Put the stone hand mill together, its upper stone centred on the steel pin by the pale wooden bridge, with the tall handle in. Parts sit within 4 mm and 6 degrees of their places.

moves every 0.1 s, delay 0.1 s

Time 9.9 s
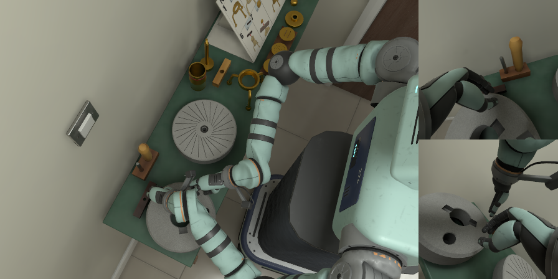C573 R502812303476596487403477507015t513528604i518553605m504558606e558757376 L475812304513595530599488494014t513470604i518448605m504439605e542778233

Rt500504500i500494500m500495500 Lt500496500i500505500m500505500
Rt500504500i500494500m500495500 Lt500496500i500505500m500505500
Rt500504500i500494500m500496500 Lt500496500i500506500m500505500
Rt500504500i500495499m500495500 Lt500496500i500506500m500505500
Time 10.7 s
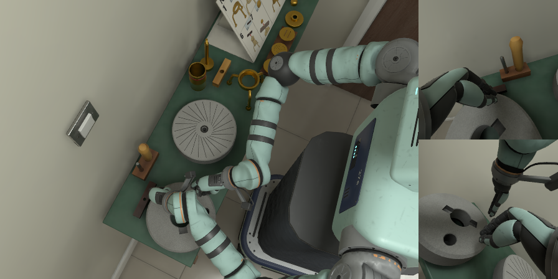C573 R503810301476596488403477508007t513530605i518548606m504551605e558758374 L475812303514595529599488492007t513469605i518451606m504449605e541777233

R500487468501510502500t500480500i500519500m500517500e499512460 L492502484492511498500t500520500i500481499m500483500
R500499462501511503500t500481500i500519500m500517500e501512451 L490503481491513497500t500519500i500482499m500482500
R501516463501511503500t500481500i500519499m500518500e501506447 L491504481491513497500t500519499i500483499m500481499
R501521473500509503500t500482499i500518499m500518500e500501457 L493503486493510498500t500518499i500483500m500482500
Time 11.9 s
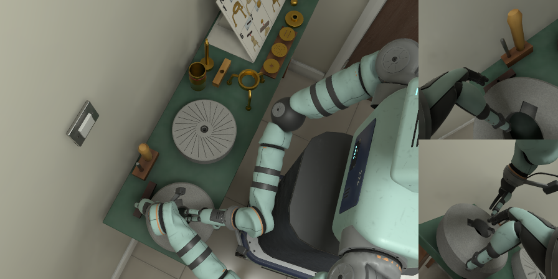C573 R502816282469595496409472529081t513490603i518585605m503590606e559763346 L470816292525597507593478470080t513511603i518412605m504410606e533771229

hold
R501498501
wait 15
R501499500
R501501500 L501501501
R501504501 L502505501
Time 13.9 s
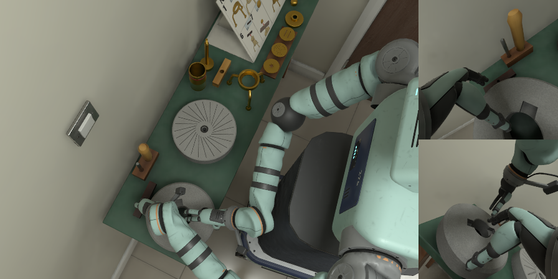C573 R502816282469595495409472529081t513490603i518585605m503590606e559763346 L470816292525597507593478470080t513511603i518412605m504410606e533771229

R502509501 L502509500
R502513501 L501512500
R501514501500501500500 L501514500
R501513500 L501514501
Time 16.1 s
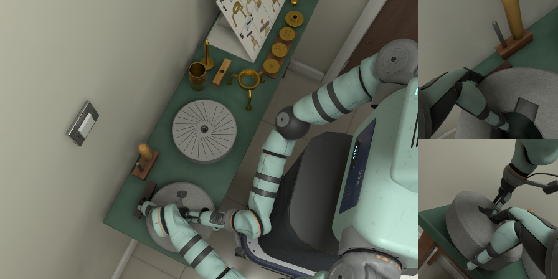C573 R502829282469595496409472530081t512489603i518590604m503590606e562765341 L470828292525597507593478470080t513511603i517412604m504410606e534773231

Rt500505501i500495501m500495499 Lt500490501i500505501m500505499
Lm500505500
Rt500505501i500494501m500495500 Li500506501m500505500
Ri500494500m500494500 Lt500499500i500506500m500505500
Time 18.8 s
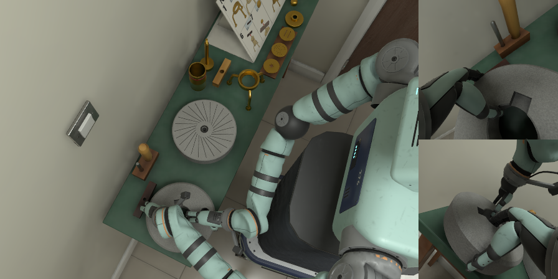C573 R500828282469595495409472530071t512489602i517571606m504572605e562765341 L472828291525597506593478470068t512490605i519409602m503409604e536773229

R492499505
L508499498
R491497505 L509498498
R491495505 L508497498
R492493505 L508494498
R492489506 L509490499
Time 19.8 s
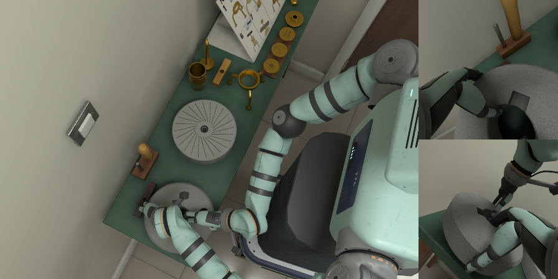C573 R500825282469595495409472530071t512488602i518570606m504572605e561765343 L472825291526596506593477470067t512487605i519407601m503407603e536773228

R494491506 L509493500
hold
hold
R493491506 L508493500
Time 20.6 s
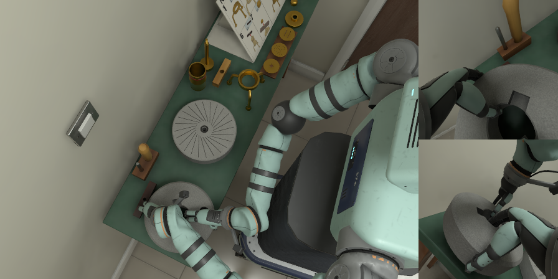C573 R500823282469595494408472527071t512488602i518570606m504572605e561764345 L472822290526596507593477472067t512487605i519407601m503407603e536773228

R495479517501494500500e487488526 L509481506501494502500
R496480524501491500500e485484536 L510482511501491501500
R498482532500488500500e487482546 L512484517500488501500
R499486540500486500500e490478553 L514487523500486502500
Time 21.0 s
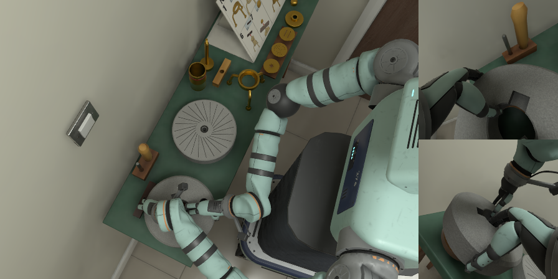C573 R501818290470595490405472514071t512488602i518570606m504572605e557761361 L473817294524596510596477487067t512487605i519407601m503407603e536774232

R500488545500484500500e492472555 L516490528501484502500
R501490548500484500500e495467555 L518492530501483501500
R501490548500483500500e498464551 L519492532501483501500e503502527
R501490547501483500500e501463547 L520493533501483502500e497497524
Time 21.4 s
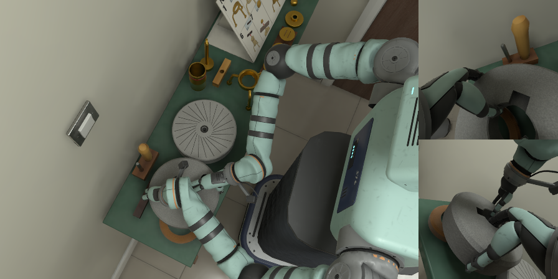C573 R504817307473595483404471493071t512488602i518570606m504572605e556753379 L476816304522596515597477508067t512487605i519407601m503407603e538776241

R501491546501483500500e505464542 L521493533501484502500e496495524
R501490545500483500500e508465538 L522492533501484501500e496493526
R502490544500483500500e511468534 L523492534501484501500e500494530
R502490543500484500500 L524492535501484502500e507496536
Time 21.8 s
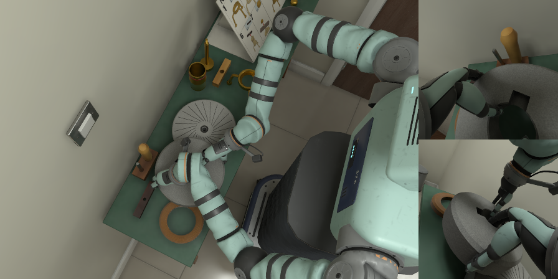C573 R508817329479595476411471466071t512488602i518571606m504572605e562739403 L481816319516597520591477536067t512487605i519407601m503407604e536773254

R503490541500484500500 L525492535501484502500e511495539
R503490540501486500500 L525491537501487501500e505489537
R503490538501489500500 L523491538501490501500e497483535
R502490536500492500500 L520492539501493502500e493478534
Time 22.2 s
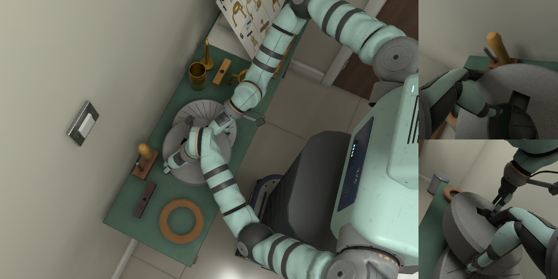C573 R511817346484595473418472449071t511488602i518571606m504572605e571735412 L487816331512597523582477552067t512487605i519407601m503407604e538771265

R501490534500495500500 L518492540501496502500e492473535
R501491529 L516492537e494472534
R500491522501499501500 L514492532501500501500e497473533
R498491513 L512492523e499479526
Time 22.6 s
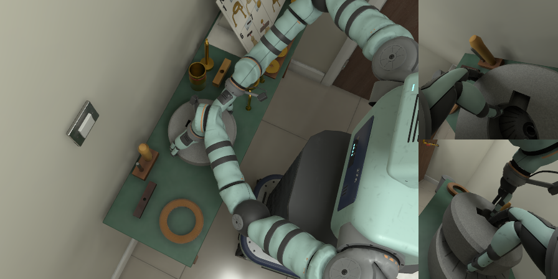C573 R514818362486595472422472445071t511488602i518571606m504572605e586738419 L490817345510597523579478557067t512488605i519408602m503408604e535761277

R497491506 L510491516e501484519
R496490499 L509491509
hold
hold
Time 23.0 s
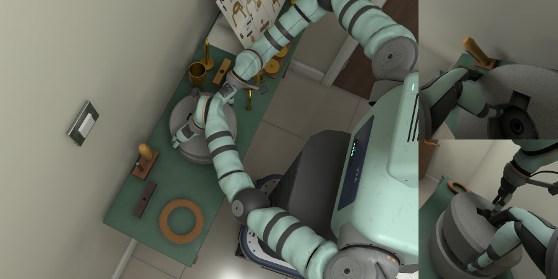C573 R514818367486595472422472444071t511488602i518571606m504572605e590739420 L491817349510597523579478557067t512488605i519408602m503408604e534756283

R497492493500501500500 L509493505500501501500
R498495493 L510496505500502501500
R497498493500501501500 L510499504e500494506
R496499493 L509500504e500492506
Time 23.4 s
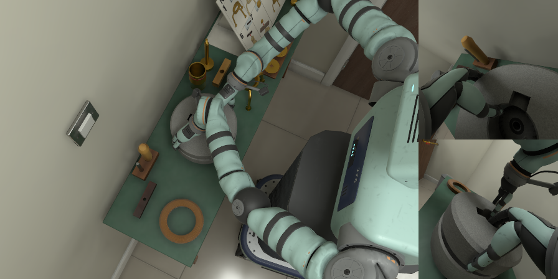C573 R515820366486595472421472445071t511488602i518571606m504572605e590740420 L492819349511597523579478557067t512488605i519408602m503408604e534756284

R495498493 L509499504501501501500e501493508
R495495494 L509497504e502494508
R495494494
L509495505
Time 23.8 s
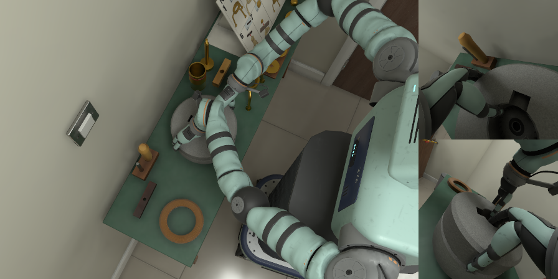C573 R515822366485595472421472446071t511488602i518571606m504572605e591743419 L492821349510597523580478556067t512488605i519408602m503408604e533754284

hold
hold
R498494496t502534503i499489499m500496500 L506494503t502481497i499524505m500517502
R500493498t500511503i500496500m500499500 L504494502t501494500i499508503m500506501
R502492500t500499500i501500500m500501500 L502493500t500500499i500499500m500499500e496494502
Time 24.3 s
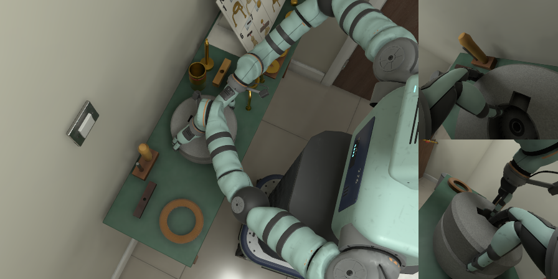C573 R515822366486595472421472446071t511489602i517572606m504573605e591743419 L491821349510597523580478556068t512489605i519408602m503408604e533754284

R505492501t500498500i500500501 L500493498t501500500i500498500e493493500
R507493502t500498500i500501501m500501500 L498493496t501500500i500498500e494494499
R507495503t501498499m500501499 L496494495t501500500i500498500e494495499
R505493503i500503500m500504499 L496492496t500504499i500497499m500501500e494495499
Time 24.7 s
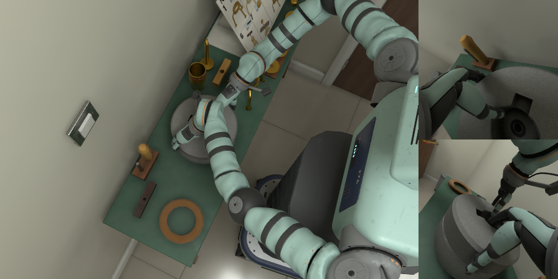C573 R517820367485595472421471445081t511486602i518579606m504579605e592741420 L490819348510597523580478556076t512495605i519405601m503407604e530752283

R503490501t501501500i500508498m500513499 L498489497t501514499i500501501m501502501e493495497
R502483500t501503501i500510497m499513499 L499483498t501516498i499505502m501502501e490493495
R501478499t501503502m499508500 L500478499t501514498i499506503m500502501e487490495
R500477499i500504499m500501500 L500477498t500505499e487488496
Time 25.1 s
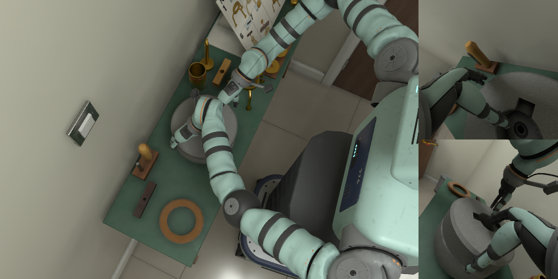C573 R518815367485595472421471446081t512487602i518587604m504591604e593738422 L490814348510597523580479556080t513509604i518407603m503409605e527750281

R500480498t500502501m500498501 L501480498i500503501
R500487499i500499501 L501487498t500498501i500502501
hold
hold
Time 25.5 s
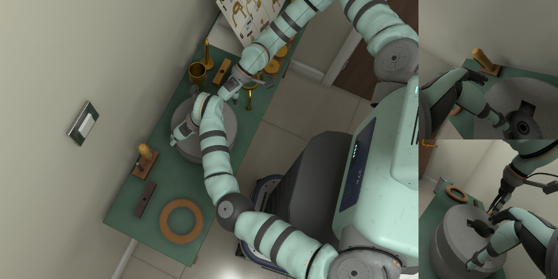C573 R517808367485595472421471446081t512489603i518590604m503590605e591731424 L490808348510597523580479556080t513511603i518410604m503410605e523747279

hold
hold
hold
R501498497
R500498496 L501498497
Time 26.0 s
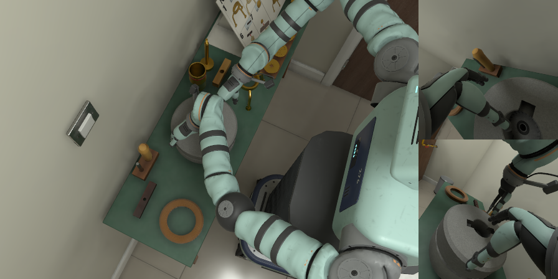C573 R517809368485595472421471446081t512489603i518589604m503590605e591731424 L490808348510597523580478556080t513510603i518411604m503410605e523747279

hold
hold
R501498499
hold
R500496501 L499496498500501500500t500494501i500504501m500505500
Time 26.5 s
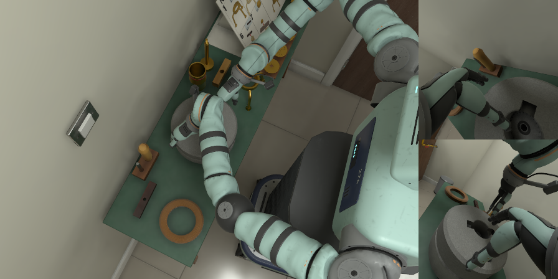C573 R517808367485595472421471446081t512489603i518589604m503590605e591731424 L490808348510597523580478556080t513510603i518411604m503410605e523747279

R498492506501501502500 L495492495499503502500t500489501i500510501m500511500
R495486514502502506500 L489485491497506504500t500488501i500512501m500512500
R492477524502502510500 L480477487495510506500i500512500m500512500
R489470533503503512500 L472473482494513507500t500493500i500511500m500512500
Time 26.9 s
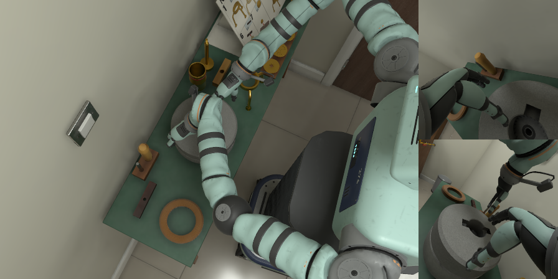C573 R516806370481594473422469446081t512489603i518589604m503590605e594730425 L487805346508598521583482552069t513502604i518421606m503419605e521746277

R487468537503504514500 L467474479493514508500i500511500m500512500
R486467537503504515500 L463480477493515508500t500497498i500511500m500512500
R486467538503504514500 L461489476493515509500t500493499i500505500m500505500
R486467538503504514500 L461498476493515509500t500489500i500505500m500505500e488489482
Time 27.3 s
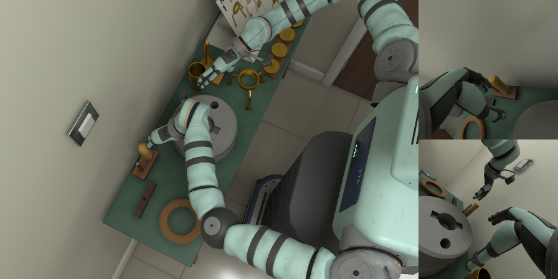C573 R509792386461590478426456449081t512489603i518589604m503590605e605732427 L472795337500600509594497534048t513494605i518434606m503434605e514741268

R487469537503504514500 L464508477494514508500t500498500m500501500
R489473532503503513500 L470513480495512507500t500490499i499510498m500506499
R492480522502503509500 L481512487496509506500t500498500i500501500m500502500
R495487512501502506500 L490508492498505504500t500496500
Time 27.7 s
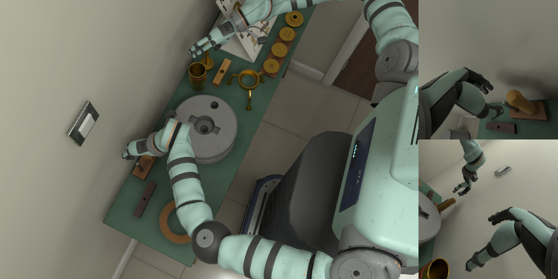C573 R503779403444581484434444450081t512489603i518589604m503590605e612736426 L456798327489599501599510514034t513487604i518441605m503438605e510738262

R498493504 L497503496499502501500t500491499i500503500m500503500
R500497500 L500500498500501500500t500498500i500499500m500499500
Li500498500
hold
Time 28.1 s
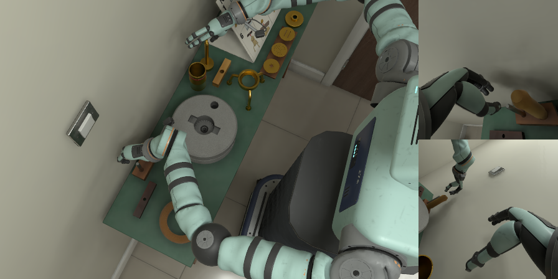C573 R501776407439578486436441451081t512489603i518589604m503590605e612738426 L453801326486599499599514508026t513480604i518442605m503441605e510739261

L501500499t500497500i500503500m500504500
L501506499t500494499i500505499m500502500
L502514498t499500500i500501500m500501500
L502522498t500498500i500502500m500501500
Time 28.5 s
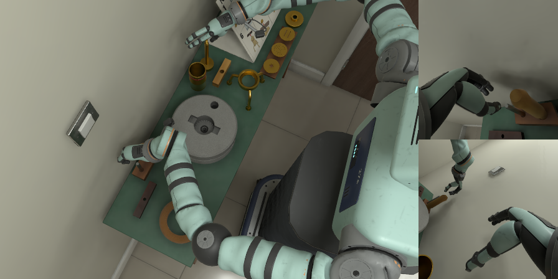C573 R501776406439578486436441451081t512489603i518589604m503590605e612738426 L453803326486599499599514508022t513477604i518444605m503442605e511741262

L501527498t501488497i500509498m501505499
L501526498t500499500i500501500m500502500
L501521499t500493498i500505498m500503499
L501514499t499506502i500496501m500499501
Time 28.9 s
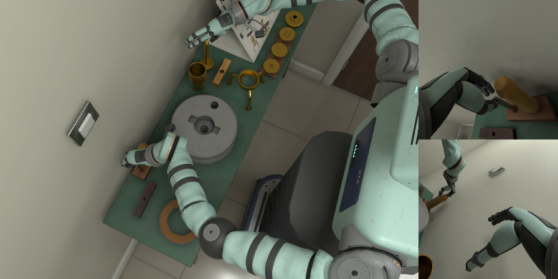C573 R501776406439578486436441451081t512489603i518589604m503590605e612738426 L453815325486599499599514508014t513473603i518447604m503444605e516746267

L501507498
L501501498
hold
hold
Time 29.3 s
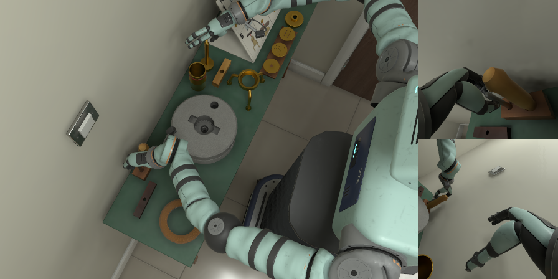C573 R501776406439578486436441451081t512489603i518589604m503590605e612738426 L453818325486599499599514508020t512477605i518445605m504444605e517747268

hold
L501498499500499500500
Lt500497500i500501500m500502500
Lt500494500i500504500m500505500
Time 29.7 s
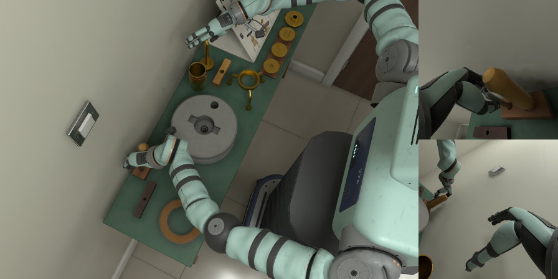C573 R501776406439578486436441451081t512489603i518589604m503590605e612738426 L453818325486599499599514509021t512477605i518444605m504444605e517747268

Lt500494500m500506500
Lt500494500i500504500m500506500
Lt500495500i500505500m500506500
Lt500495500m500506500
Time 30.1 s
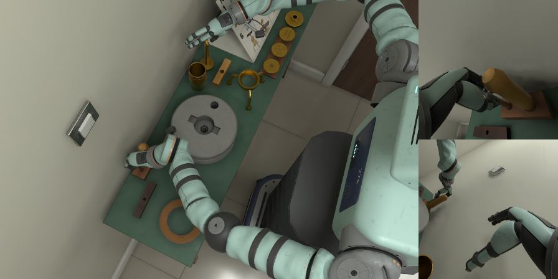C573 R501776406439578486436441451081t512489603i518589604m503590605e612738426 L453818325486599499599514509010t512472605i518448605m504450606e517747268

Lt500499499i500505500m500501499
Lt501495498i500502499m500502498
Lt501490496i500504498m500503498
Lt501487496i499505498
